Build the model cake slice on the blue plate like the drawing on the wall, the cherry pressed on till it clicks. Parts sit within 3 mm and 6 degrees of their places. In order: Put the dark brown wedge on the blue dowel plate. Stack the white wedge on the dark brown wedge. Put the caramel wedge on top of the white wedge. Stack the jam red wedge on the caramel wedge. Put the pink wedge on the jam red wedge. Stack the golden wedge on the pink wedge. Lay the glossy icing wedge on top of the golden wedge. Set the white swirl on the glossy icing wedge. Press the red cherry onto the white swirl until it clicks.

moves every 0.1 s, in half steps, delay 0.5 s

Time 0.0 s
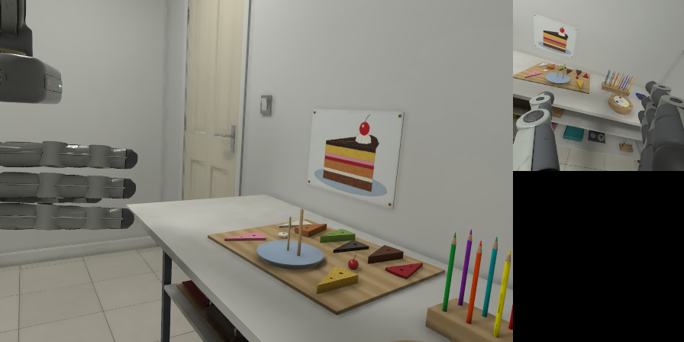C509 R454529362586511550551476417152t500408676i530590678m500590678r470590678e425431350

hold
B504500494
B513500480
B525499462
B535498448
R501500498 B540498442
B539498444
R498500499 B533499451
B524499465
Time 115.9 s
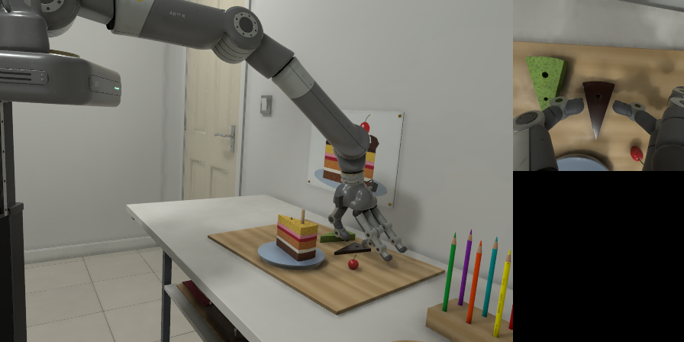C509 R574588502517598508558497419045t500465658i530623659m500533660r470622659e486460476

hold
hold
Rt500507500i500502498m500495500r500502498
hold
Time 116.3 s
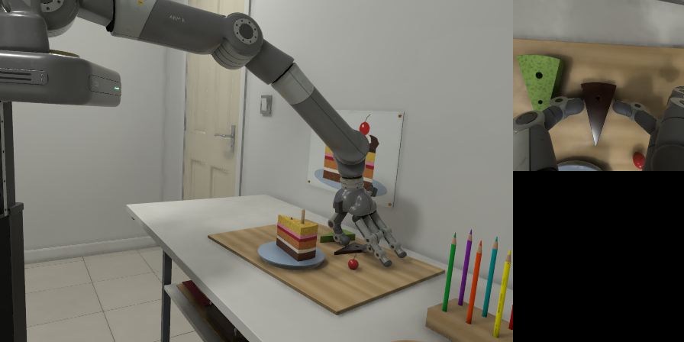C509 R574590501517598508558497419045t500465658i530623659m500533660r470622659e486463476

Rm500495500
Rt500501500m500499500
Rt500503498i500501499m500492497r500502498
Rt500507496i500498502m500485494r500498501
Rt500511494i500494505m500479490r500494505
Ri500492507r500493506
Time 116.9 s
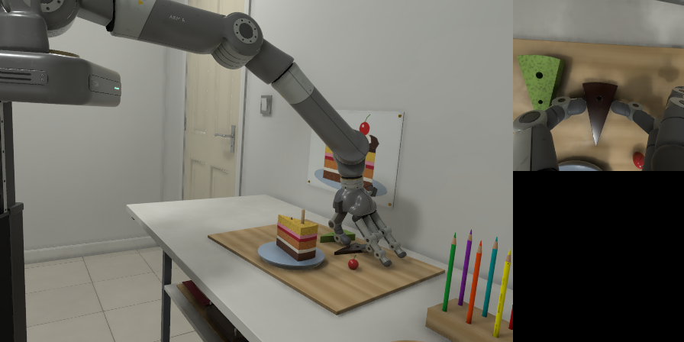C509 R574590501517598508558497419038t500469658i530622659m500530660r470622660e486463476

Rt500513494i500491506r500494504
Ri500493505r500494504
Ri500493505r500494504
Ri500492505r500492505
Ri500495503r500492505
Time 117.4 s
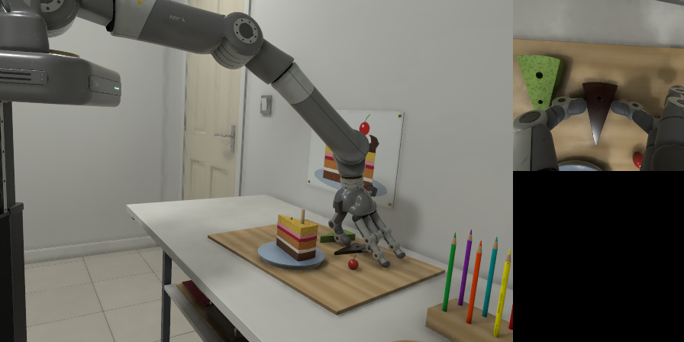C509 R574590501517598508558497419038t500469658i530618663m500530660r470616665e486463476

R500496500502502501500i500499500r500492505
R497484501502506501500i500498501r500492505
R497466501502514501500i500496502r500492505
R497448498502522501500r500492505
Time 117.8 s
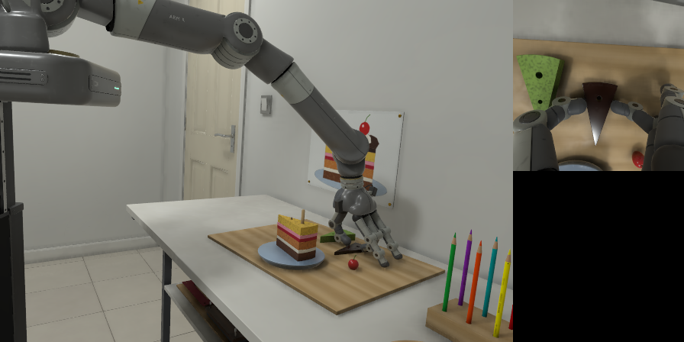C509 R574590501517598508558496419038t500469659i530609670m500530660r470614666e486463476

R490436494502534501500
R479430488500544500500i500497501r500496502
R470428484500548500500
R464432478499550502500i500497501
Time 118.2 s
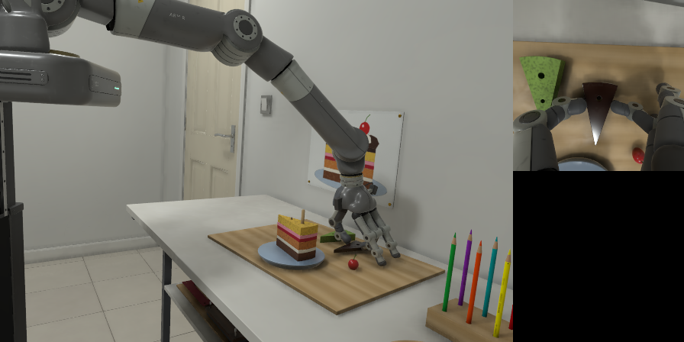C509 R574588501517598507556496417038t500469659i530604672m500530660r470606671e486461477

R456440471499552502500i500496502r500498501
R448446469499554502500
R443452466499552502500
R440458464497552501500
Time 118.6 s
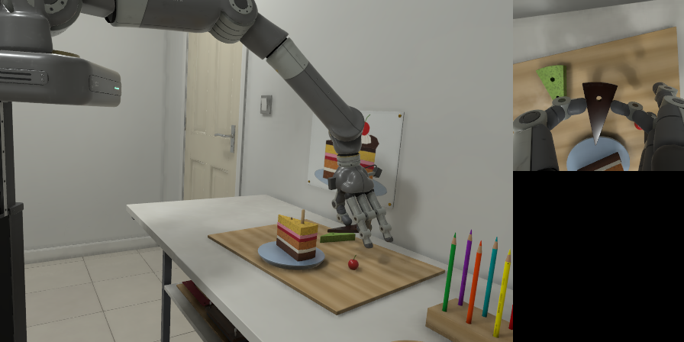C509 R571574499519598504531497405038t500469659i530599674m500530660r470600675e482447482

R437464461497552501500
R435468461499552502500
R433474460499554502500
R434478459499552502500e458474522
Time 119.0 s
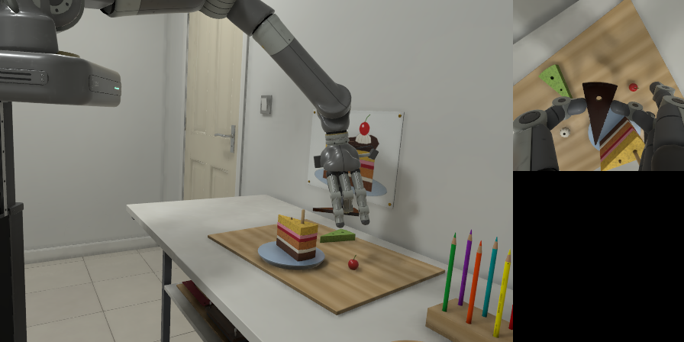C509 R561561493519598497491498400038t500469659i530596676m500530660r470598675e473432489

R441484463499548502500e465480517
R449494467499542502500e472492517
R461506476497532501500e480502516
R472516484497520501500e490510513
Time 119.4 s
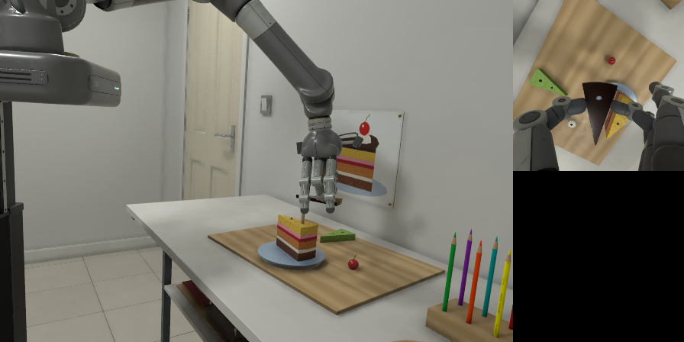C509 R547553485516598490453499412038t500469659i530595676m500530660r470597676e462421496

R483518489499512502500
R494516494
R499510497
hold
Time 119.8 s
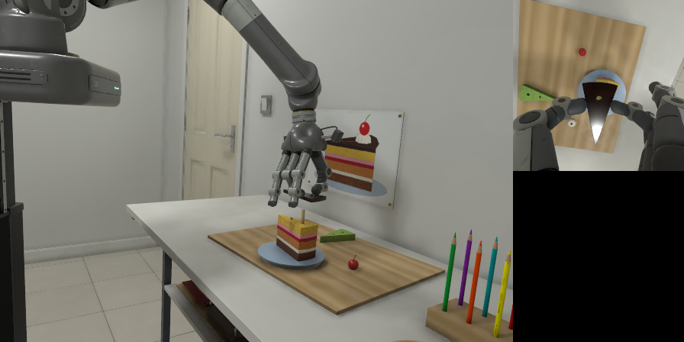C509 R534551478511598485426499433038t500469659i530595676m500530660r470597676e454417500

hold
hold
hold
hold
